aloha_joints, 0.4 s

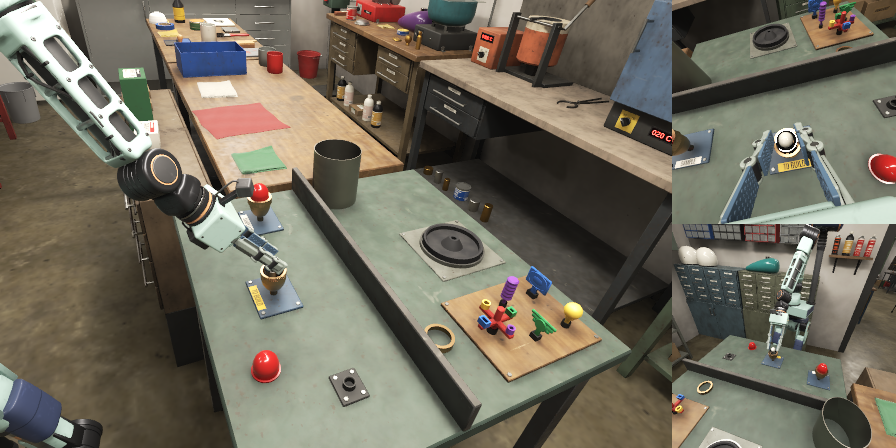R joints -45 30 -33 126 139 19 50, 573 155 105, 63 17 -76, 27 -96 0, 37. Torso joints 408. Base. Camera 528 -474 635, 21 79 -58, 98 -20 8
[-0.784, 0.526, -0.578, 2.205, 2.429, 0.323, 0.866, 0.27, 0.408, 0.000, 0.000, 0.000]

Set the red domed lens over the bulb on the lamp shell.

[-0.737, 0.466, -0.529, 2.201, 2.355, 0.264, 0.904, 0.37, 0.409, 0.000, 0.000, 0.000]
